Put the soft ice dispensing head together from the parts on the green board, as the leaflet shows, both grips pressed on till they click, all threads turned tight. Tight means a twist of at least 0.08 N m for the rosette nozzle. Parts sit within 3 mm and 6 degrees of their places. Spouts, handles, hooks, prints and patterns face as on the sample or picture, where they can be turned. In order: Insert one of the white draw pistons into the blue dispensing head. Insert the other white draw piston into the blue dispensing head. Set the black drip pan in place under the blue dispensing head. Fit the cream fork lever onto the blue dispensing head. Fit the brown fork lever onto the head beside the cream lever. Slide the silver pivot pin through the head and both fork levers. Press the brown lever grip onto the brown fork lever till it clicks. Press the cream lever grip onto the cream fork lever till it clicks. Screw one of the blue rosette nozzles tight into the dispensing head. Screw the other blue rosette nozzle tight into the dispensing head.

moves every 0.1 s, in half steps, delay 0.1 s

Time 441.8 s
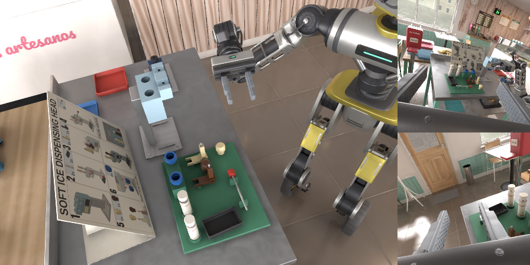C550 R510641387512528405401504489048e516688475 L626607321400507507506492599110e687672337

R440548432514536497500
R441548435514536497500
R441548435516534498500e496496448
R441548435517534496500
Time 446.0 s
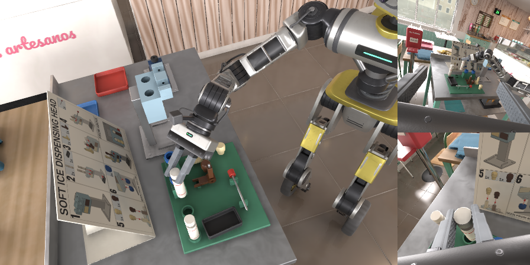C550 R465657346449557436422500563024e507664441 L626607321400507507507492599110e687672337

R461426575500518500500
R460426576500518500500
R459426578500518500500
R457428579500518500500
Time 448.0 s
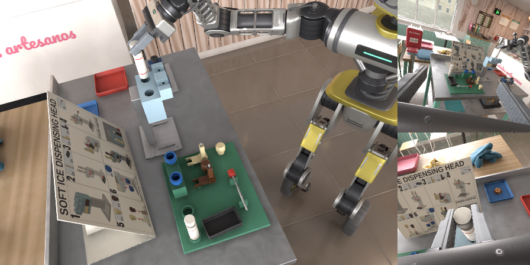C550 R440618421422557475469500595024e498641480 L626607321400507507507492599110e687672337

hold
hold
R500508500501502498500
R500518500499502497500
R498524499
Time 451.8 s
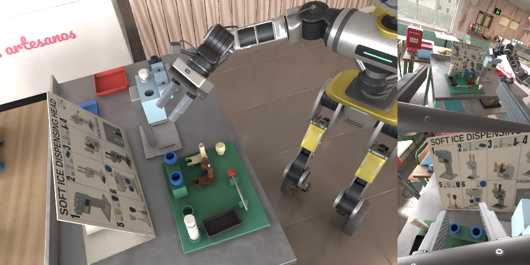C550 R463640378435555448438501579048e498652466 L626607321400507507506492599110e687672337

R531562409499478502500
R533562410499478502500
R530562411499478502500
R532562411499478502500
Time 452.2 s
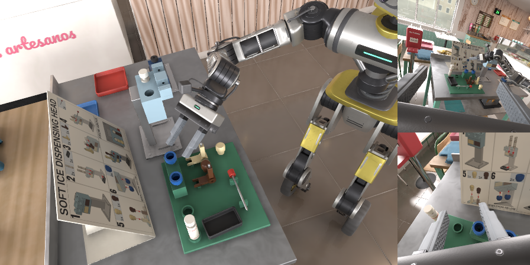C550 R470653359443555438426500568048e501658457 L626607321400507507506492599110e687672337

R532562411497478501500
R530560415497480501500
R528556421499482502500
R523542438500486500500
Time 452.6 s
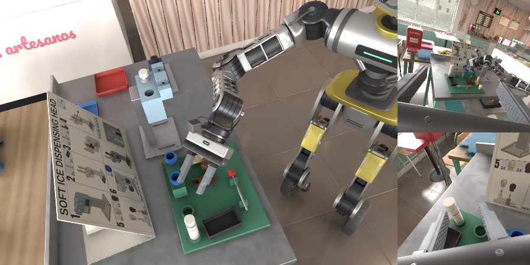C550 R476666340453553430417500556048e505663447 L626607321400507507506492599110e687672337

R514528458500490500500
R506514481
hold
hold
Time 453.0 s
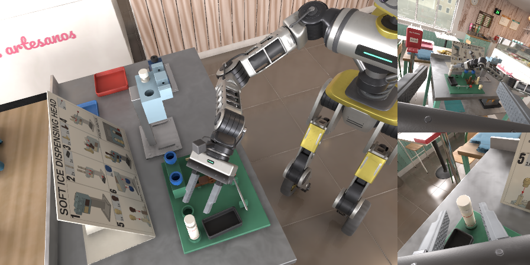C550 R479672332457553427414499550048e508665440 L626607321400507507506492599110e687672337

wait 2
R500500500
R496504494
R488512482
R484520471
R479524467
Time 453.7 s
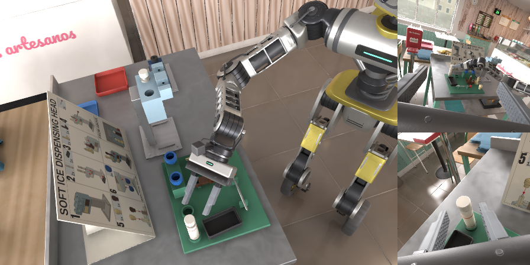C550 R478673331457553427414500550048e508665439 L626607321400507507507492599110e687672337

R481522468
R483518473
R490514483
hold
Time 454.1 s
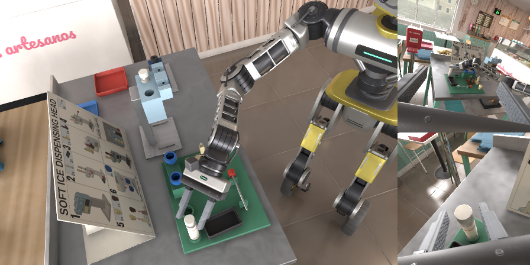C550 R474678324457553427414500550048e511664433 L626607321400507507506492599110e687672337

hold
hold
hold
R498500499500500500460
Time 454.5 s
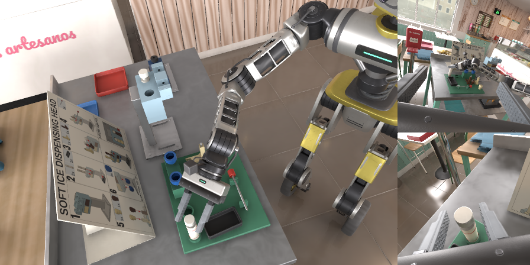C550 R473678323457553427414499550048e512664432 L626607321400507507507492599110e687672337

R498500499500500500460
R500500500500500500473
hold
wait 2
R500476500
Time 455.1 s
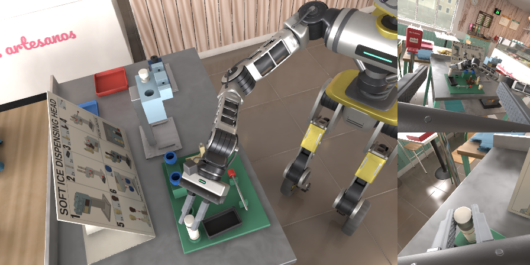C550 R473679323457553427414499550024e512664432 L626607321400507507507492599110e687672337

R499450502
R493428517500504500500
R483426534500510500500
R469426556500516500500
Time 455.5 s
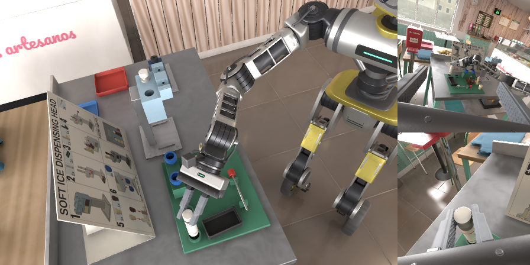C550 R473670324456554428414499551024e510661432 L626607321400507507507492599110e687672337

R462432573500520500500
R458434582500522500500
R457436584500522500500
R457436584500522500500
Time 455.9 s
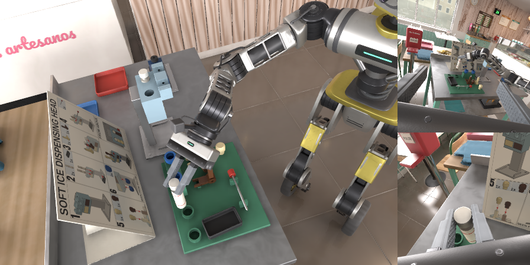C550 R465655339447553434422499563024e505656440 L626607321400507507507492599110e687672337

R457436584500522500500
R457436584500524500500
R457434584500524500500
R457436584500522500500
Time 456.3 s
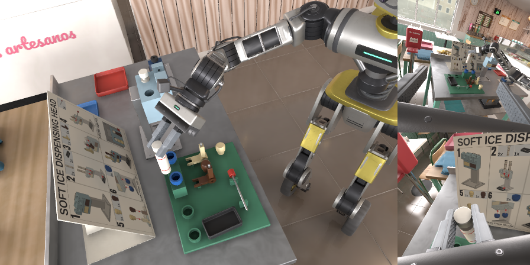C550 R456641357437553444433500575024e501650448 L626607321400507507507492599110e687672337

R457436584500522500500
R461436585500522500500
R466436588500522500500
R477440593500522500500
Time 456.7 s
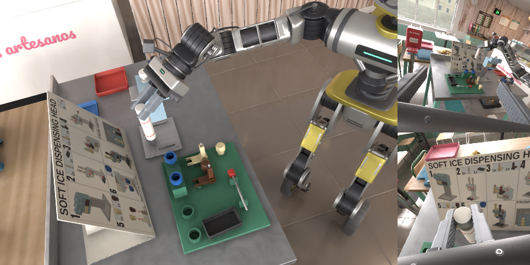C550 R447627375428553455447500585024e499643454 L626607321400507507507492599110e687672337

R492442595500524500500
R503448589500522500500e496466544
R509458580500518500500e497466547
R503484569500514500500
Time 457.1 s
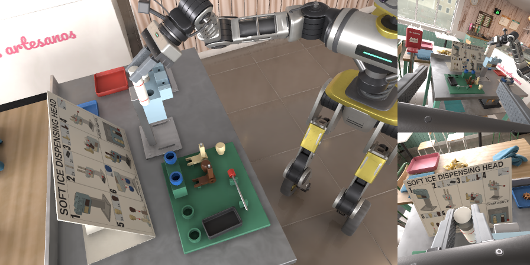C550 R445615394422553467461500592024e497637463 L626607321400507507507492599110e687672337

R497510553500512500500
R494528530500508500500
R496530514500504500500
R498520504
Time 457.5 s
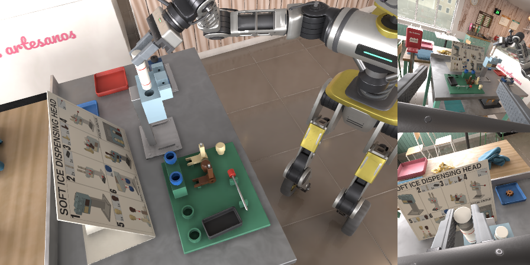C550 R445615406419553474469500595024e497637471 L626607321400507507507492599110e687672337

hold
hold
R500500500
R500502500
R500508500
